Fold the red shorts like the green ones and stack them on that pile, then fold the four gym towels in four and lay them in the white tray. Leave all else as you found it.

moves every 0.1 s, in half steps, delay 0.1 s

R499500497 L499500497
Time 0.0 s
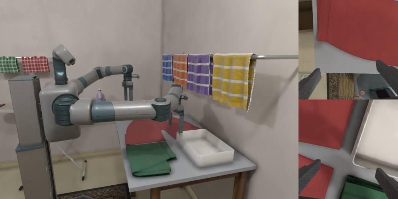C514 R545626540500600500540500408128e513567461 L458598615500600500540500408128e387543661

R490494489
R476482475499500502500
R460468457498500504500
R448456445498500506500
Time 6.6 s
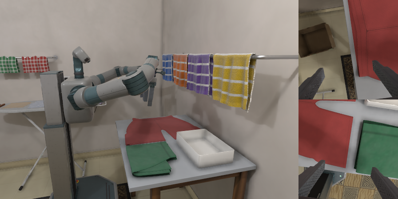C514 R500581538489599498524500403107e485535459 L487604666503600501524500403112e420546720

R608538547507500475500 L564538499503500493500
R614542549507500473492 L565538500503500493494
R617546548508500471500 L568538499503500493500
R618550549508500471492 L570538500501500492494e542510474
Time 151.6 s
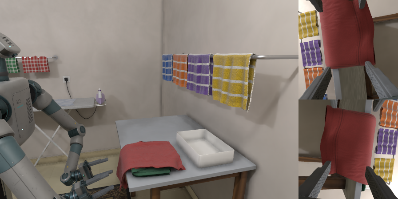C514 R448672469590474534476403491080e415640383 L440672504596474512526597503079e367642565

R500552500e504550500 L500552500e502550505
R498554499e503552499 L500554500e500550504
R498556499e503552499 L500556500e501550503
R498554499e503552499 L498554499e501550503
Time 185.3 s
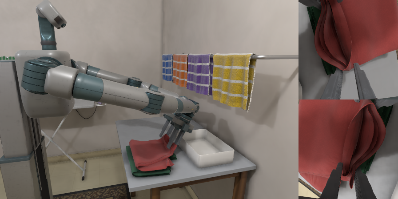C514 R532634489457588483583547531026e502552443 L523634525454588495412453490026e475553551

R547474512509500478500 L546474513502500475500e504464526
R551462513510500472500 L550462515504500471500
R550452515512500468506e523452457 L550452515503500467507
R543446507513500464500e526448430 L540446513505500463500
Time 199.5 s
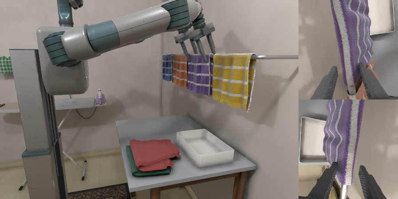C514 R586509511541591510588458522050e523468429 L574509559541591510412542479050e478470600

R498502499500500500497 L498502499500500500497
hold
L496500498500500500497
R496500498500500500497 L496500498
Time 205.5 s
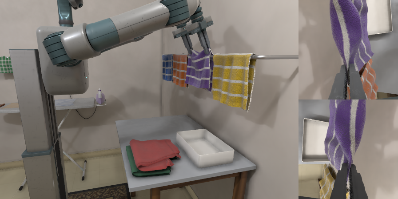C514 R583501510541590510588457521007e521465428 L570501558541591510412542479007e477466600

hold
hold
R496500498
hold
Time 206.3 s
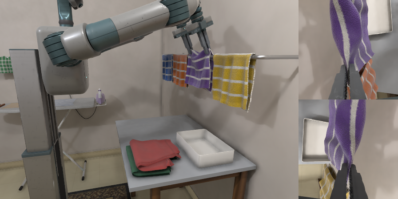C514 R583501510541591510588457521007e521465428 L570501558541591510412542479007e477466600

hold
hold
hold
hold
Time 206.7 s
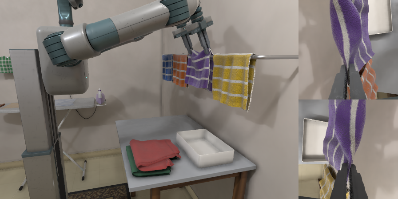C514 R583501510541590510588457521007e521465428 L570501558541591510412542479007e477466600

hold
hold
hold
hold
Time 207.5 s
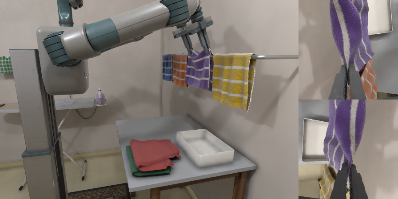C514 R583501510541590510588457521007e521465428 L570501558541591510412542479007e477466600

hold
R494486498502500496500 L494486498500500496500
R490472498502500494500 L491470496501500494500
R486456496502500490500 L488454497502500490500
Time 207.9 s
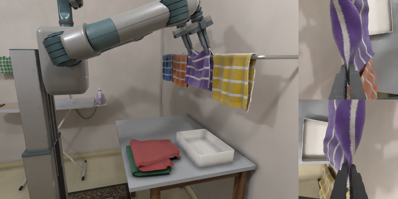C514 R583500510542590511588457521007e521464427 L570500558542590510412543479007e477466600

R483448495503500488500 L485446496503500488500
R481440494503500488500 L483440495504500486500
R479438493504500486500 L480438496504500486500e481466503
R475436493504500486500 L476436494504500486500
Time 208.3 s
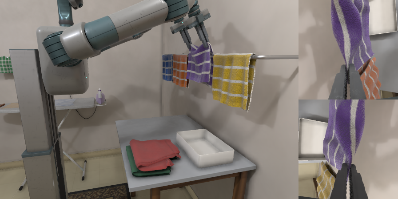C514 R580491509548587512585451520007e520461425 L568491558548587511415549479007e474462601

R470434494504500486500e483460488 L473432493504500486500
R466428492504500486500 L467428490504500485500
R461424490503500484500 L463424491504500485500
R456422486503500484500 L456422490504500485500
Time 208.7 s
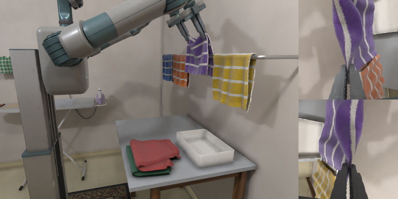C514 R577481509554583514581445519007e517454422 L565481557554583513419556480007e470456603

R452424486504500485500 L451424488504500485500
R448430484504500485500 L445430485504500485500
R442440484504500485500 L442440484504500485500
R434452481504500486500 L435452483503500488500e467470512
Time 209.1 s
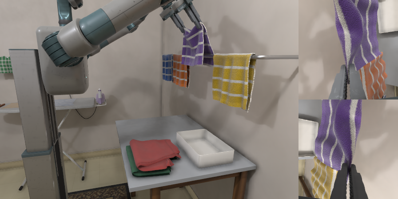C514 R569468507561577515575437518007e514448418 L557468555562577515425563482007e465450605

R428462480502500490500e478468475 L428464480502500490500
R420472479501500494500 L420470479501500492500
R416476477501500494500 L415476479
R414484476 L414484478502500496500
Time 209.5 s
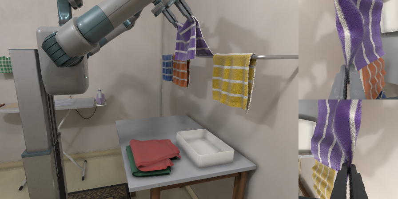C514 R558460504567573516571431517007e510443413 L546460553567573516430569483007e459446608

R418490478502500496500 L418492478
R423502478499500502500e483480484 L422502479500500500500
R427512477498500506500e477472482 L425510481498500504500e480484507
R431520479499500508500e474468480 L432520482499500508500e473478506
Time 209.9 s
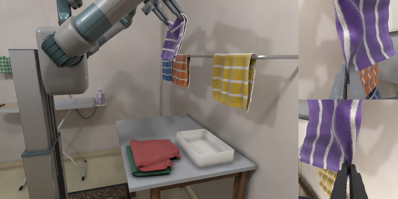C514 R542458500568571517569430517007e507439409 L530458549568571516431570483007e454443610

R434528482499500508500e477474482 L434526482499500508500e468472504
R438532482499500508500 L440532483499500508500e472478505
R444536484497500507500 L444534484497500507500
R452536486497500507500 L452536486497500507500
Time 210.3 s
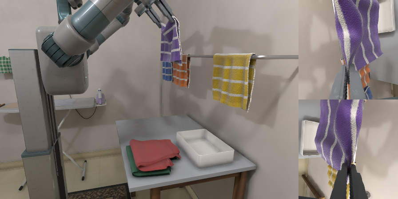C514 R532463497565574516572433517007e503435406 L520463546565574516428567483007e449439612

R459534489 L459534489
R473524493 L473526493500500504500
hold
R493504497501500503500
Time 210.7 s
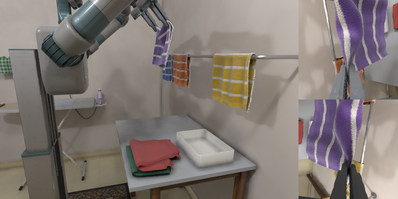C514 R526467496563576515574435518007e503435405 L514468545563576515426565482007e448439613

hold
L496500498
hold
hold
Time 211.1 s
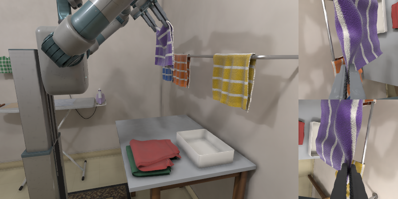C514 R525468495562577516574436518007e503435405 L513468545563576515426565482007e448439613

hold
hold
R496502498
hold
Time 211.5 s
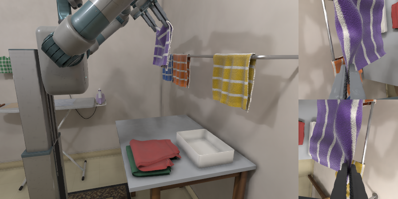C514 R525468496562577516574436518007e503435405 L513468545563576515426565482007e448439613

hold
hold
B499502500
B494508500
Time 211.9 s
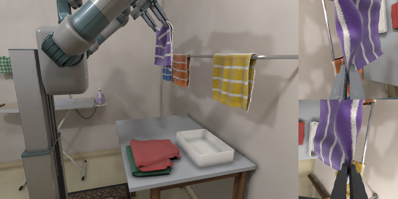C514 R525468496562577516574436518007e503435405 L513468545563576515426565482007e448439613

B486519500
B477530499
B470540499
B466546500
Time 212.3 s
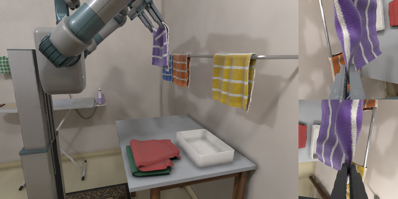C514 R518468501562577516575436517007e496435410 L506468551562577515425564483007e441439619

L488500508498500499500 B464549500
R501502503498502499500 B464549499
B466546499
B470540499
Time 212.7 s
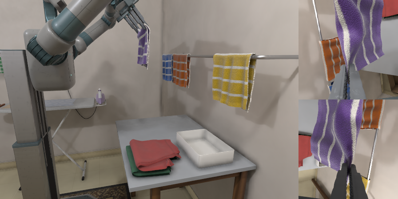C514 R495467521563576515574435518007e476435427 L483468570563576514426565482007e421439635

B476531500
B484522500
B492511500
hold
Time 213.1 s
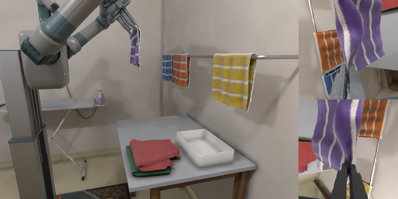C514 R484467530563576514574435518007e463435438 L472468580563576514426565482007e408439646

hold
hold
hold
hold
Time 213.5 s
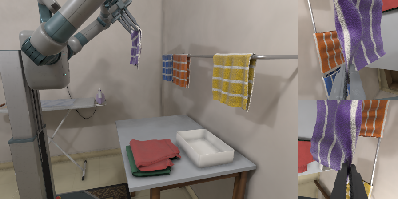C514 R486468528562577515575436517007e462435439 L474468578562577515425564482007e408439647

hold
hold
hold
hold
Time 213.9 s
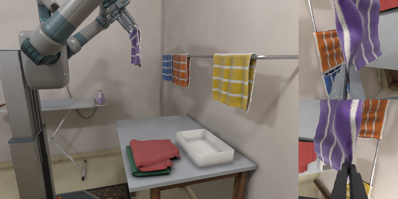C514 R484467530563576515574435518007e462434439 L472468579563576514426565482007e407439647

hold
hold
R494500498
R494500499 L494500499
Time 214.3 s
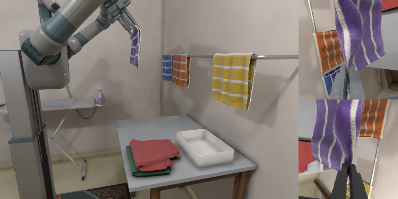C514 R485468529563577515575436517007e462435439 L473468579563577515425564482007e407439647

R494514504499504502500 L500514504499504502500
R494534508499508506500 L508534512499508506500
R493556517500512511500 L517554522501512509500
R491568520499516513500 L520566528500516511500
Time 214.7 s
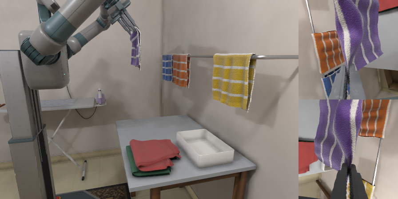C514 R484471530562578513576437515007e463435441 L473471580562578513424563484007e407441648

R485576524499518513500e508500543 L522572531499518513500
R483578525500520515500e499490543 L518576534500520515500
R477582527500522515500e501494548 L516580533500520515500
R477586529501522518500e510508557 L518584534500522515500
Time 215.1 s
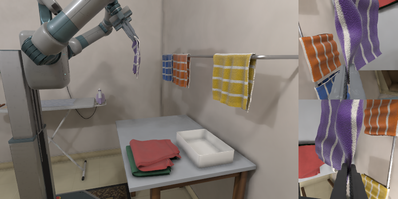C514 R483483535556583506582444507007e464436447 L478483585556583507418556492007e408451655

R475590533501524518500e520522565 L520588535499524517500
R476592535500524520500 L524592536500526520500
R475594539500526520500 L522592540500526520500
R473594543499526522500 L518592538500526520500
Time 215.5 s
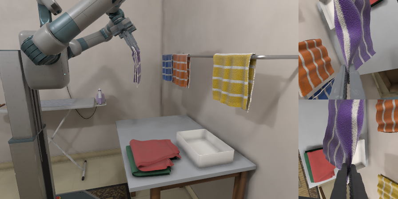C514 R479499541547588499588453495007e467438458 L482498592548588499412548504007e408462661

R468594545502528520500 L514592539500528520500e498556521
R464592548504530521500 L512592538502530520500e500548515
R460590553508532521500 L511590540507530520500
R458588556510534522500 L511588540510532522500
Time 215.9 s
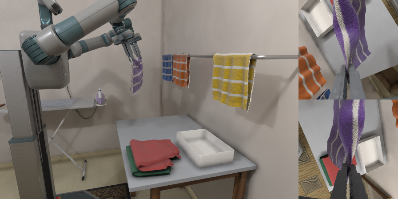C514 R474514549535593493591464479007e471445471 L485513599536593493409536520007e407472665

R457586560512534523500 L512586542512534523500
R453582563512534523500 L513584545512536523500
R449580567514534523500 L511582546512536523500
R446580570514534523500 L507580544512536523500
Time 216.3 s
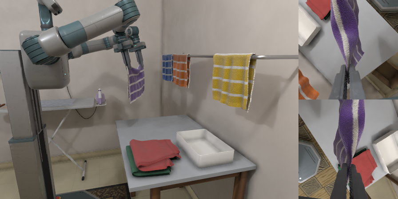C514 R468527559523597493589476462007e474455482 L487526606523597493410524537007e409480666

R443578571514534523500 L503578543512536523500
R442578569514534523500 L502578540515536522500e532520481
R442576569514536523500 L500578535515534522500
R444576570514536523500 L496578529515534522500
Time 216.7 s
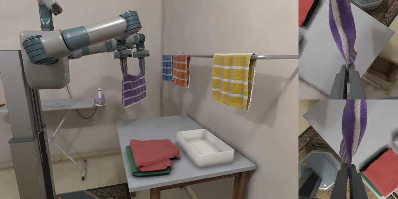C514 R459540571509600497581491443007e476466492 L489540614509600496418509557007e413485664

R444576570515534520500 L492576525513534521500
R446576570516534518500 L489576519514536517500
R444574570516534513500 L487574516516536513500
R441570571517534512500 L481570514519534512500
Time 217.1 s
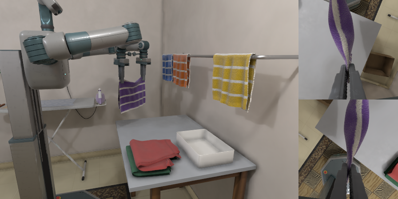C514 R449555586496600505566507425007e476477500 L488555619496600505434493574007e418490661

R440566570518534510500 L478568510518534510500
R440564568518532510500 L478564506518532510500
R445562563518532510500 L479564504516532509500e516516487
R450562557518530510500 L481562505516530509500
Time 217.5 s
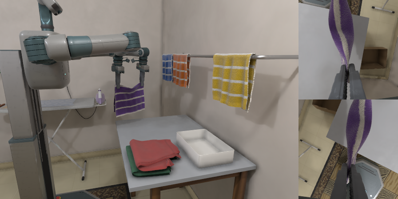C514 R440566598492598516550518415007e475487508 L485566621492598516450482585007e421494659

R458562547517528507500 L483562504517530507500
R466562538517526507500 L487562501515528506500
R475560528515524506500 L489562500514526508500
R481558520514522508500e501546498 L492558499512522507500
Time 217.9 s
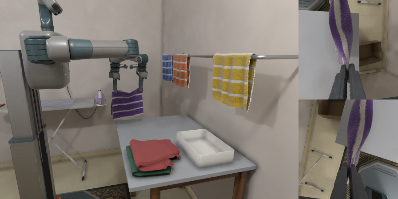C514 R433577607491596526534528410007e473496512 L483577623491596527466472590006e423498657

R487558514515518506500e503540493 L494558498513518506500
R494558508513514506500e506542487 L497556492514514504500
R496544505510510502500e506534487 L498544490
L499524493506504501500
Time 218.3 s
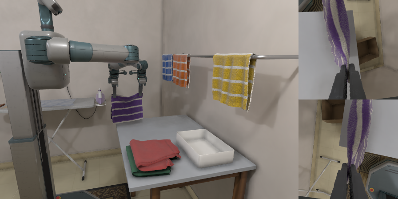C514 R432587609491594534523535409007e473504512 L482587622491593535477464590006e426502654

hold
R497502497502500501500
hold
hold
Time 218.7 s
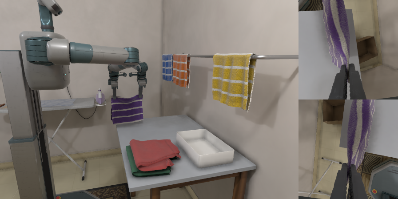C514 R431589610491593536522537410007e473507511 L482589622491593536478463590006e428504653

hold
hold
hold
R499500497 L500500496
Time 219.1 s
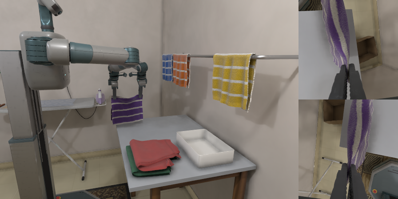C514 R431589609491593536522537410007e473507511 L482589622491593536478463590006e428504653

R502500496
hold
hold
hold
